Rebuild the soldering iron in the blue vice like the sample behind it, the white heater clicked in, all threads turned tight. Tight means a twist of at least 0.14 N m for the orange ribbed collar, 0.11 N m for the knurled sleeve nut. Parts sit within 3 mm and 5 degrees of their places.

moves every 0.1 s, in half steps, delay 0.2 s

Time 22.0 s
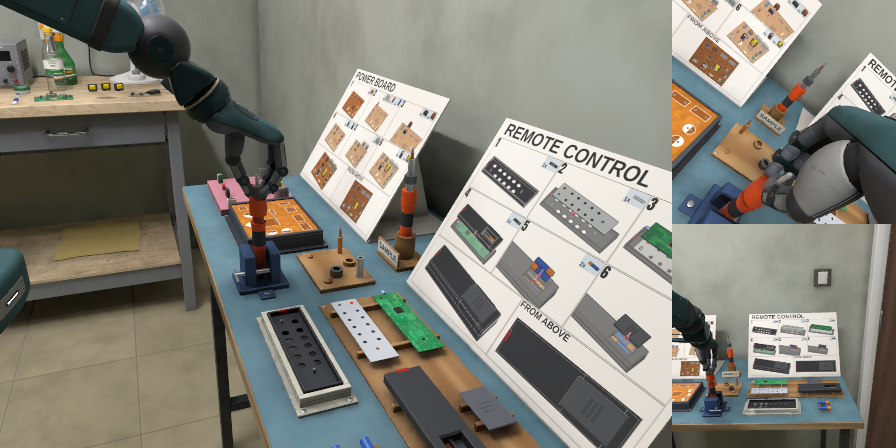C524 R469570439501600505596497527005t515535624i524556625m506554625e364487397

R501500496
R502502498
R502502500
R500502502
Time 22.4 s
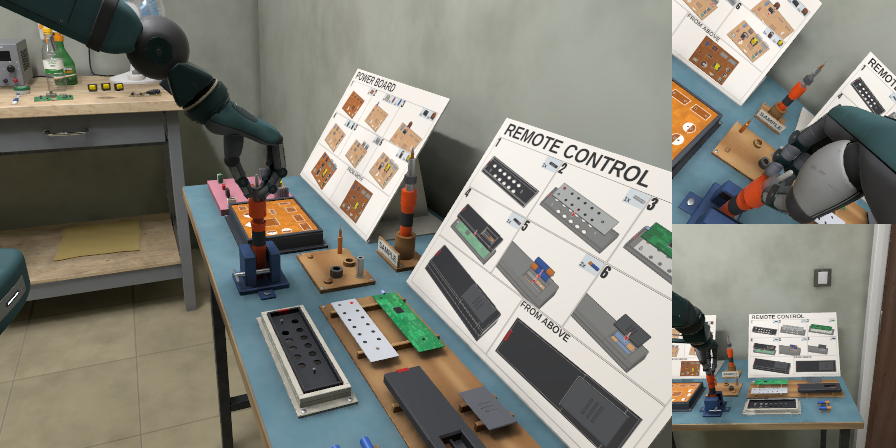C524 R470570439501600505596497527005t515535624i524557625m506554625e364487397

Rt499508498i499497499m499493496
hold
hold
R500504500
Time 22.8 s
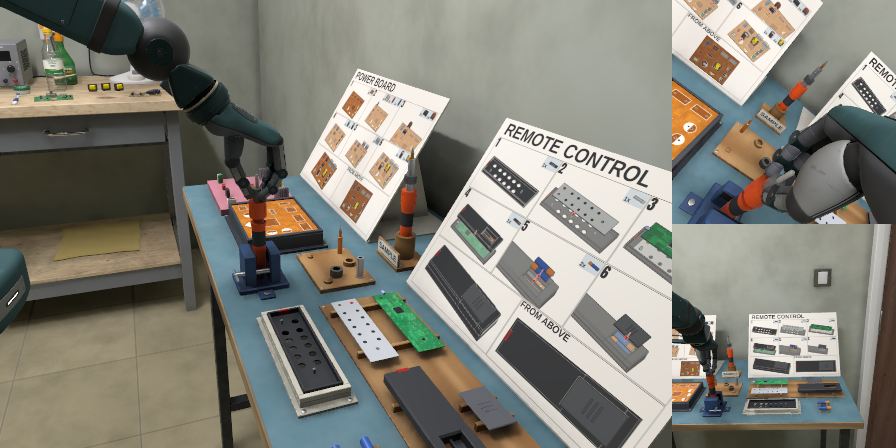C524 R470570439501600505596497527005t515535624i524557625m506554625e365487398

R500506500
R500506500
hold
hold
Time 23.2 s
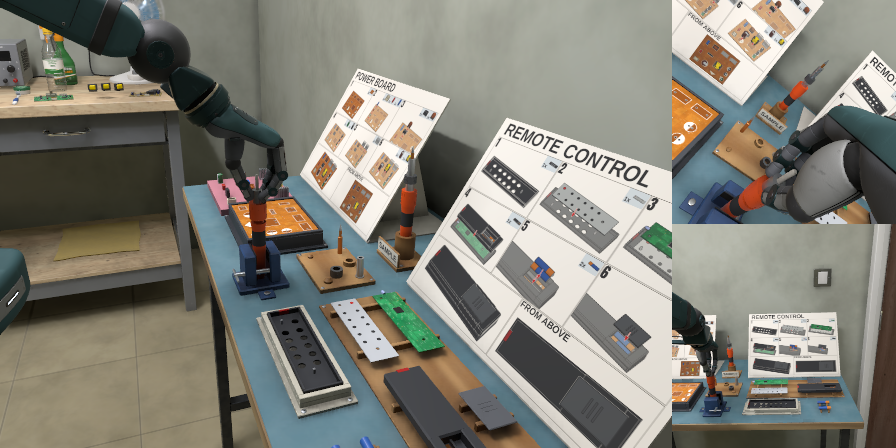C524 R470571439501600505596497527005t515535624i524557625m505554625e365487398

Rt500504499i500498500m500497499
Rt499500500i500500501m500500501
Rt500498500i500502500m500502500
Rt500496500i500504500m500504500
Rt500489500i500510499m500513500
Ri500512500m500516500
Rt500494500i500508500m501511500
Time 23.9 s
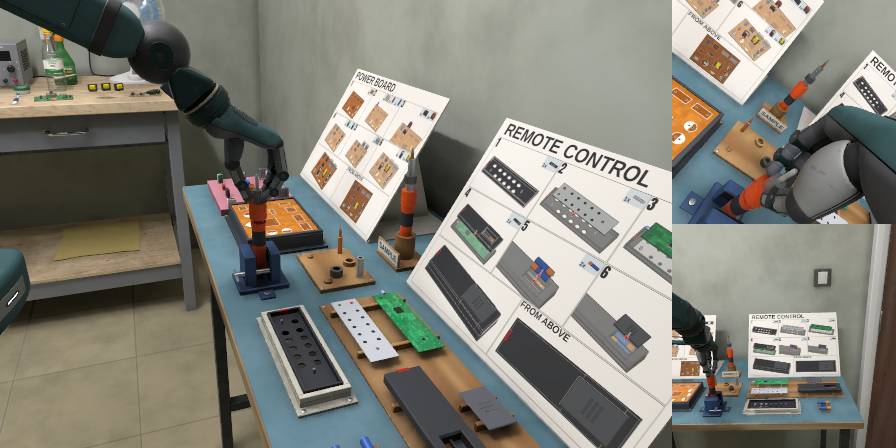C524 R470571439501600505596497527019t515528624i524563625m505562625e365487398

Rm501504500
hold
hold
R502512500496496501500
R504534503488488508500
